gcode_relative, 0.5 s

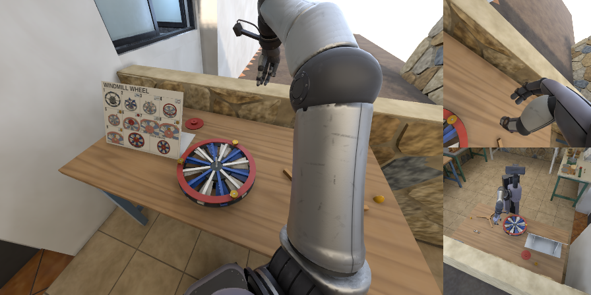R 528 -383 333, -11 22 -97, 45 -86 -25, 34, tips 13 16 104, 20 62 105, 5 63 105, -8 34 55. Base. Head -26 46. Camera 124 -37 540, 63 -30 -72, -43 -90 0

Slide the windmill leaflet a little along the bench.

G91 G1 X0.0 Y-2.3 Z0.3 A0.2 B0.5 C1.8 S34.0
